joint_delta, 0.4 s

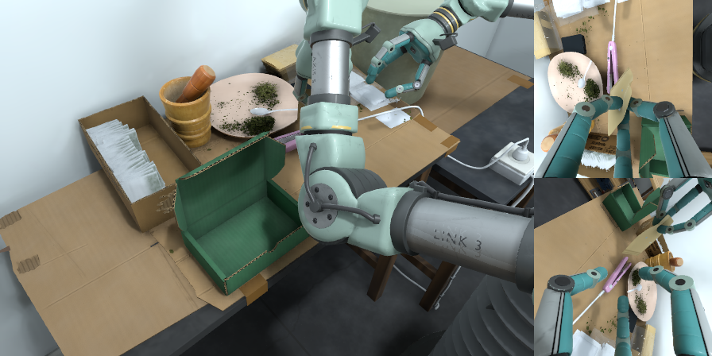R joints 64 42 -66 84 131 -60 21, 589 -94 152, 17 83 -53, 90 8 43, 51, tips 0 -34 146, 29 17 147, -29 17 147. L joints 60 10 -30 90 109 -153 125, 598 76 183, 24 -23 -94, -93 -32 -16, 2, tips 0 10 145, 8 -4 145, -8 -3 145. Torso joints 326. Base. Camera 179 539 619, 54 -43 -72, -64 -77 -2

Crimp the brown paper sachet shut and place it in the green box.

R500501501499504497499499t500500500i499500500m500500500 L477611482620609586358498t500497499i493503497m505502497 B500500500
